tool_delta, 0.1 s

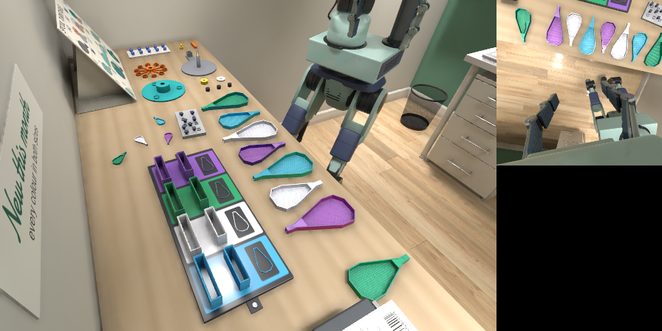R 281 206 631, 0 100 0, -80 0 59, 98. Base. Camera 543, 2 68 73, 100 -3 0

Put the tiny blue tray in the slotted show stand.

R514531527500500473460
